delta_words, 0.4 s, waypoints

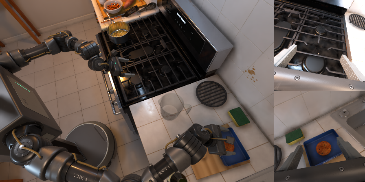R 338 704 110, 82 57 0, 0 0 -100, 86. L -108 726 551, 77 58 27, 33 0 -94, 110. Base. Camera 1767, -8 88 47, 100 9 0

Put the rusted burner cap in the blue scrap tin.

done
